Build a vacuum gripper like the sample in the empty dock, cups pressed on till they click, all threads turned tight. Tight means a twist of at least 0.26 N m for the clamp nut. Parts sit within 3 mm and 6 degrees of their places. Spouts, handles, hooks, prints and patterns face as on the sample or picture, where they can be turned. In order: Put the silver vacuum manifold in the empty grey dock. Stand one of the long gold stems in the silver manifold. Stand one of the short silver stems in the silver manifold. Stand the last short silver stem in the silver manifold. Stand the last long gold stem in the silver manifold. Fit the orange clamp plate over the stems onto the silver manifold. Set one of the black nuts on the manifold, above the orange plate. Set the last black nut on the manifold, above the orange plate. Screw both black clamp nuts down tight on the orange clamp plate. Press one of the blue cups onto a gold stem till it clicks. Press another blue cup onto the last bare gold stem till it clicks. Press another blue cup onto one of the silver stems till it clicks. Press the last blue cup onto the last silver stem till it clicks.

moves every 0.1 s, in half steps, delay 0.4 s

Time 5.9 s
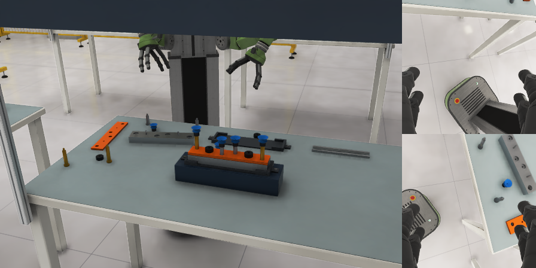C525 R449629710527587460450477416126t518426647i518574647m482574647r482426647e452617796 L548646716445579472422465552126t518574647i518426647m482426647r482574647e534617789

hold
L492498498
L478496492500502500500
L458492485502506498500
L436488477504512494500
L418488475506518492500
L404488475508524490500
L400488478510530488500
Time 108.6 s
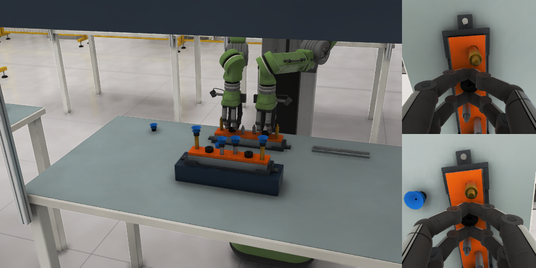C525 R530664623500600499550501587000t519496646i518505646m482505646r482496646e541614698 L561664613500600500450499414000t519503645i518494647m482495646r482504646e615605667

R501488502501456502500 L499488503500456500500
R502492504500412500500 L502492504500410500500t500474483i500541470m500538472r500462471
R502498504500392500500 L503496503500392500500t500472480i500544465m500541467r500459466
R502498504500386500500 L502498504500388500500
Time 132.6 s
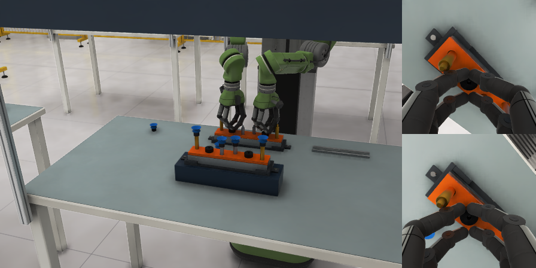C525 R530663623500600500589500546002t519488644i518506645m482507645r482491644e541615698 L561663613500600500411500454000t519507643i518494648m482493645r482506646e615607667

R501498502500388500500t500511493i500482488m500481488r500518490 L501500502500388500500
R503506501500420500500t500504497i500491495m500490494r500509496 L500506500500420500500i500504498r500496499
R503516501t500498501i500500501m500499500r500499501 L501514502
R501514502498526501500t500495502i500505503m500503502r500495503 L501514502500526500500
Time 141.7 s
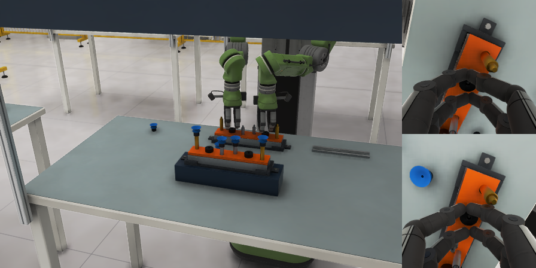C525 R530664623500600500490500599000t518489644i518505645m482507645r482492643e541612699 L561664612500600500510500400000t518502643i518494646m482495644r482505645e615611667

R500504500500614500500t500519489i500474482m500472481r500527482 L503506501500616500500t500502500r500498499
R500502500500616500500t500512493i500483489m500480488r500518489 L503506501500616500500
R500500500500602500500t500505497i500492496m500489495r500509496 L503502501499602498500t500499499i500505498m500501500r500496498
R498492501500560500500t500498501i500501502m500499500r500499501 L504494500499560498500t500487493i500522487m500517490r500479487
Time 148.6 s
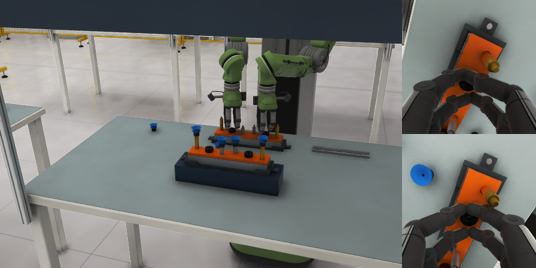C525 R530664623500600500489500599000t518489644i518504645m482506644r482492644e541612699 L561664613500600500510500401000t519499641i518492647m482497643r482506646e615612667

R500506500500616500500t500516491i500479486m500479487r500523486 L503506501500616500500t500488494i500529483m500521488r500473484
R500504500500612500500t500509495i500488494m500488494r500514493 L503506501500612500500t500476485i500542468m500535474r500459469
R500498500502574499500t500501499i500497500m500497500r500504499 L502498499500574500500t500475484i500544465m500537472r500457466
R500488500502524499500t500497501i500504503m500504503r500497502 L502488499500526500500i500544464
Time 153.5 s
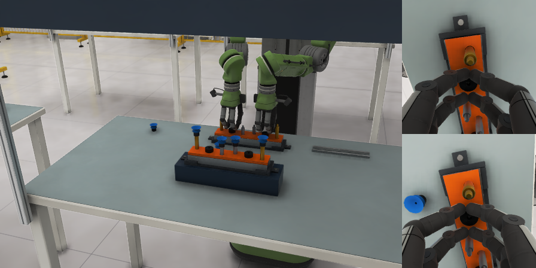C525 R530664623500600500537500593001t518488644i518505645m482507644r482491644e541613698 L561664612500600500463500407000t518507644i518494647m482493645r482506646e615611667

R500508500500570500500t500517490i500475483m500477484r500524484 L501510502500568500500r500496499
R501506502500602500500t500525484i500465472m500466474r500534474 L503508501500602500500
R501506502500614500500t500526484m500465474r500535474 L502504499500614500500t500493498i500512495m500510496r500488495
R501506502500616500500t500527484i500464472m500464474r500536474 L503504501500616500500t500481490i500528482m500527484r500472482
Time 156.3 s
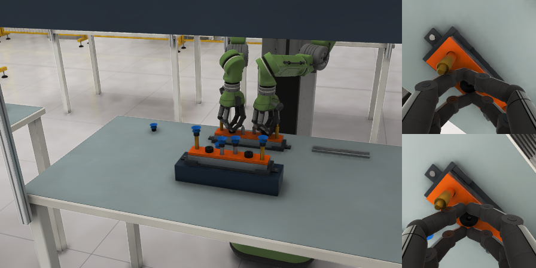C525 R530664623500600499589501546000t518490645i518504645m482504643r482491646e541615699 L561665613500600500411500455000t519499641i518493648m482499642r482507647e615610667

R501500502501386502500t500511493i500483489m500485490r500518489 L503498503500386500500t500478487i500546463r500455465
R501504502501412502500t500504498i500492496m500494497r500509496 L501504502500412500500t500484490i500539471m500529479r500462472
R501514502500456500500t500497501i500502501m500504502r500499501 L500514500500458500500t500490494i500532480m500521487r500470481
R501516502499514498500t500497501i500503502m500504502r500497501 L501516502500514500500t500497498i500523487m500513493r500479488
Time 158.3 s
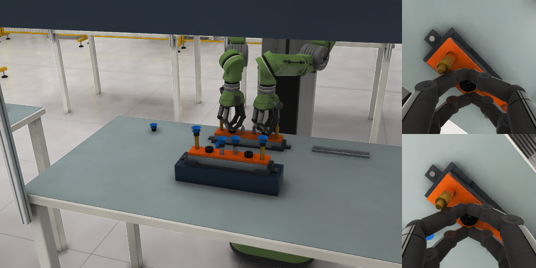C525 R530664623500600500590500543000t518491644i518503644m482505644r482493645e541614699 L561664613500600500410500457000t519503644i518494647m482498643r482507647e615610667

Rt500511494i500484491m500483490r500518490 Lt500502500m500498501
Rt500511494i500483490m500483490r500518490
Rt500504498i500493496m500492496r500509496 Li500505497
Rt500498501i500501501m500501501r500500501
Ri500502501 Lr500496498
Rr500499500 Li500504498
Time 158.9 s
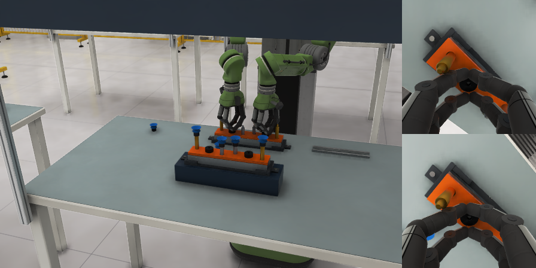C525 R530664623500600500590500543000t518492644i518503644m482504644r482493644e541614699 L561664613500600500410500457000t519506644i518493648m482494645r482507647e615610667

Rr500501499
Rt500513494i500482490m500482489r500518489
Rt500519490i500473483m500475483r500526483
Rt500518490m500476483 Lt499500500
Rt500511494i500484491m500485491r500515491 Lt499500500
R501498502500494500500t500503498i500494497m500495497r500506497 L503498501500496500500t500499500
R501498502500458500500t500497500i500502501m500503501r500498501 L503498501500458500500t501500500
R501498502500416500500t500498500i500502501m500503501r500498501 L501498502500414500500
R501498502500392500500r500498501 L501498502500392500500
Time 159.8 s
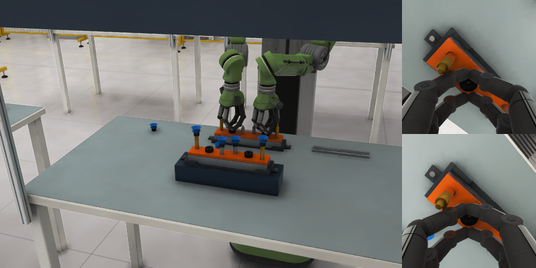C525 R530664623500600500590500543000t518492644i518502644m482504643r482494643e541614699 L561664613500600500410500457000t518506644i518494647m482493645r482506646e615610667

R501500502498388501500t500504499i500495498m500495498r500505498 L501498502500388500500t500499500
R501500502498388501500t500517492i500478486m500478487r500523487 L501500502500388500500
R503500501501392502500t500525485i500467474m500467475r500534475 L501500502500394500500
R501506502501428502500t500519489i500474481m500475482r500526482 L501506502500430500500
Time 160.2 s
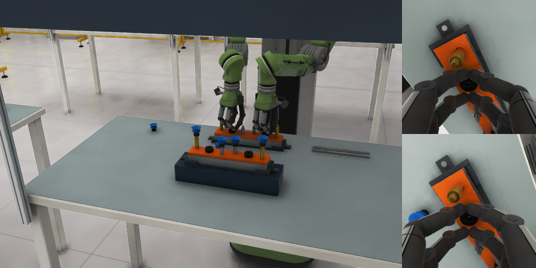C525 R530664623500600500565500576000t518489644i518504645m482507644r482491644e541614699 L561664613500600500435500424000t519507644i518494647m482493645r482506646e615611667

R501514502500478500500t500511494i500483490m500484491r500516491 L503516501500476500500
R501512502500538500500t500504498i500493496m500494497r500507497 L502512499500536500500
R501510502500586500500t500497501i500503502m500504503r500497502 L501506502500586500500
R501510502500608500500t500496501i500503502r500497502 L500504500500610500500t500496498i500510496m500507497r500491496
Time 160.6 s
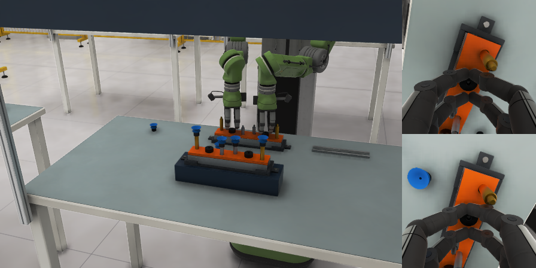C525 R530664623500600500492500600000t518493643i518502643m482504642r482494643e541611699 L561664613500600500507500400000t519506645i518494647m482493645r482506646e615612667

R501508502500616500500 L502502499500614500500t500495498i500512495m500509497r500489495
R501508502500616500500t500504498i500495497m500499501r500506497 L502502499500612500500t500494498i500514494m500510496r500487494
R501508502501610502500t500517492i500477485m500483491r500523486 L502500499500608500500t500493498i500515493m500511496r500486494
R501500502503574501500t500528484i500464471m500471478r500535472 L502492499498572501500t499493498i500517492m500512495r500484493
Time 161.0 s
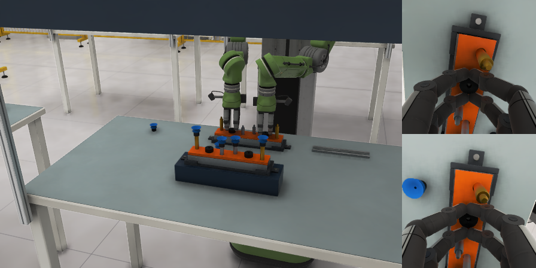C525 R530665623500600500527500596000t518490644i518504645m482504640r482491644e541612699 L561666613500600500472500404000t519506644i518493647m482494645r482507647e615612667

R501490502502526499500t500525485i500466473 L502484499498524501500t499492497i500518491m500513494r500482492
R500488500500466500500t500518490i500473482m500480487r500526483 L502484499500464500500t500491496i500520490m500514493r500480490
R501492502500416500500t500511494i500482489m500487494r500517490 L503490501500414500500t500492497i500519491m500513494r500482491
R502496504500394500500t500504498i500491496m500496500r500509497 L503496501498390501500t500490496i500520490m500516493r500481490
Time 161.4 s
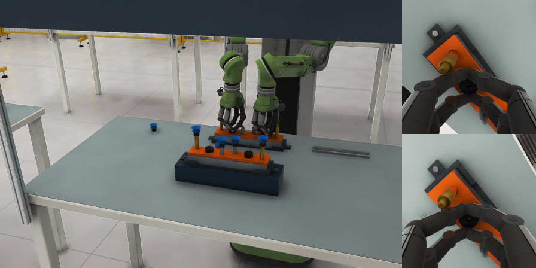C525 R530666623500600499587501549000t518492643i518502643m482502640r482492643e541614699 L561666613500600500412500452000t519504644i518493647m482496645r482507647e615611667

R502498504498388501500t500497501i500501501m500504504r500500501 L501498502500388500500i500521489m500517492r500479490
R501498502499386503500t500495501i500503502m500506504r500498502 L501500502500388500500t500488495i500522488m500518491r500478489
R503500501501392502500r500499501 L501500502500392500500t500488494i500524487m500519490r500477488
R503508501500430500500t500502499i500496498m500497499r500505498 L501508502500428500500t500487493i500525486m500521489r500476486
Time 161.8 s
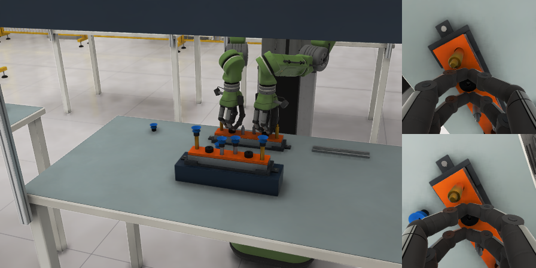C525 R530664623500600500565500576000t518493643i518503644m482502639r482492643e541614699 L561664612500600500434500425000t519504645i518494647m482496645r482506647e615611667

R501516502500478500500t500517492i500478486m500478487r500524486 L501516502500478500500t500493496i500517491m500513494r500484492
R499512503500536500500t500528483i500464471m500464473r500537472 L501514502500536500500t500501500i500507497m500502499r500494497
R501506502500586500500t500524484i500466473 L503510503500586500500t500496498i500513494m500508496r500488494
R500506500500610500500t500517490i500475483m500475484r500526483 L502506499500610500500t500486492i500526484m500524485r500472482
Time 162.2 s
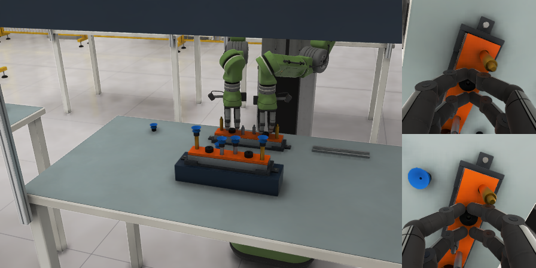C525 R530664623500600500492500600001t518488644i518505645m482507644r482490645e541611699 L561664612500600500507500400000t519503645i518493648m482496645r482506647e615613667

R499504498500614500500t500516491i500477485m500476485r500524485 L502504499499614498500t500484491i500529482m500523486r500471482
R497504499500616500500t500525484i500466474m500465474r500535474 L502504499499616498500i500531481m500523486r500469481
R498504501500612500500t500526484m500464473 L503506503502612499500t500484491i500532480m500524486r500467480
R498496501500574500500t500526484i500466474m500463473r500536474 L505496502502574499500t499484491i500532479m500524485r500466478
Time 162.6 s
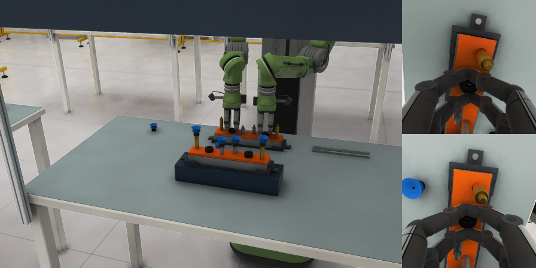C525 R530666623500600500527500596000t519493642i518500641m482503641r482496642e541612699 L561666613499600500473500404000t519503645i518494647m482498644r482506647e615613667

R500488504500526500500t500527483m500463473r500537473 L505488502500532500500i500534477m500524484r500463476
R502486504500466500500t500528483i500465473m500462473r500539472 L504488500t499484490i500536476m500525483r500462475
R502492504501416502500m500462472 Lt500483489i500537474m500527481r500461473
R503498501501394502500t500529482i500464472 Lt500482489i500538473r500460473
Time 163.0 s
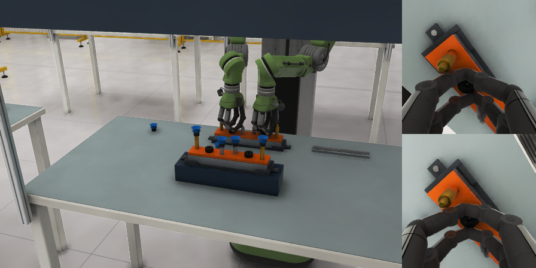C525 R530666623500600499587500549000t519493643i518499641m482503642r482495642e541614699 L560666613500600500413500451000t519500643i518494647m482501643r482509648e615611667

R503498501500388500500r500541470 L501498502t500481488i500540471m500528479r500459471
R501498502500386500500i500463471m500462470r500541469 Li500541470m500529479r500458470
R499500503500392500500t500530481m500461470 Lt500480487i500542469m500530478r500458469
R501508502500428500500t500528482i500465473m500464472r500538471 Li500543468m500531477r500457468
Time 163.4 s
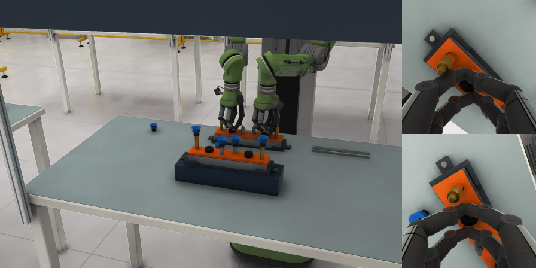C525 R530664623500600500565500576000t519492644i518501643m482503644r482494645e541614699 L561664612500600500410500457000t519500643i518493648m482500643r482508648e615610667

R501516502500478500500t500522487i500472481m500471480r500531479e501494502 Lt500484490i500537475m500525483r500463475e499502498
R501516502500538500500t500515492i500481489m500480488r500523487 Lt499491495i500528483m500516490r500472483
R501514502500586500500t500508496i500490495m500489495r500513493 Lt499498498i500518490m500507496r500481490
R501514502500610500500t500501499i500500501m500499500r500503498 Lt500505501i500508496m500497500r500492496
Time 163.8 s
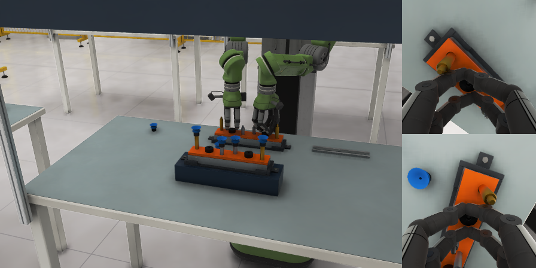C525 R530664623500600500492500600000t519492645i518501643m482503644r482494645e541611699 L561664612500600500410500457000t519499643i518492648m482501643r482508648e615610667

R500514500501616502500t500499499i500502501m500501501r500500499 Lt500505501i500506497m500497501r500494497
R498510501503616501500t500505498i500496498m500492497r500505498 Li500505497m500497500
R502506504500610500500t500519490i500481488m500474485r500523487 Lr500495497
R504498505500574500500t500531482i500469476m500460471r500536474 L502498504
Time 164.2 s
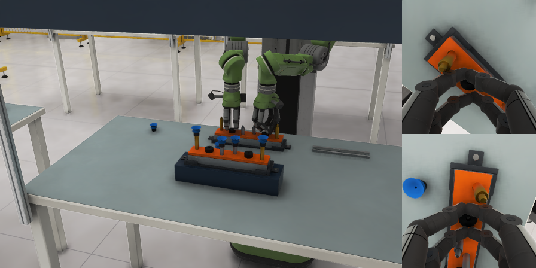C525 R530665623501600499527501596000t519491645i518501644m482505644r482494644e540611699 L561664613500600500410500457000t518502643i518493648m482499643r482508648e615610667

R502488504500532500500t500532480i500466473m500457467r500537471
R499488503m500458468 Lm500502500
Rt499528483i500469477m500462472r500534476
Rt499531480i500465473m500459468r500537472
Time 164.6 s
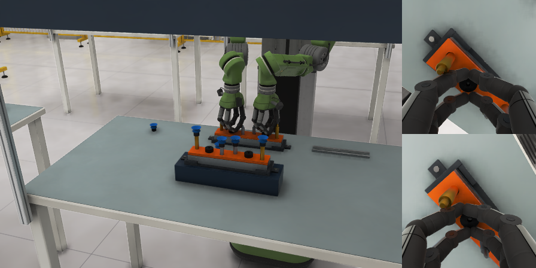C525 R530666623500600500587500549000t519489645i518499642m482507645r482496643e541613699 L561664612500600500410500457000t519506644i518494647m482493644r482506647e615611667

Rm500458468
R501498502 Lm500503499
Rt500532481i500464473r500538472
Ri500464472m500458467
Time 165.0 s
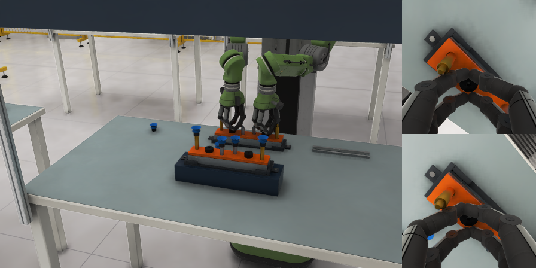C525 R530664623500600500590500543000t518491645i518499642m482505645r482496643e541613699 L561664612500600500410500457000t519506644i518494647m482493645r482506646e615611667

R501498502t500527485i500470479m500464474r500532478
Rt500520489i500478486m500472482r500525485
Rt500513493i500486493m500481489r500516492
Rt500506496i500496498m500490495r500506497
Rt500501499i500503501m500498499r500499500
R501498502500478500500i500503501r500499500
R501498502500436500500
R502500504500402500500
R502500504500390500500
R501498502500386500500
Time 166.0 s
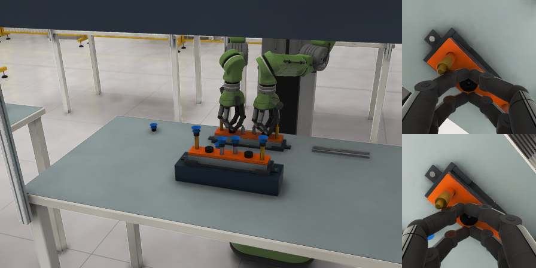C525 R530664623500600500589500545000t518489646i518502644m482506646r482493645e541613699 L561664612500600500410500457000t519506644i518494647m482493645r482506646e615611667

R501498502500386500500t500502499
R501504502500408500500t500506497i500494497m500492495r500507496
R501512502498452501500t500513494i500485492m500483490r500516491
R501514502498508501500t500505498i500495498m500493497r500506497
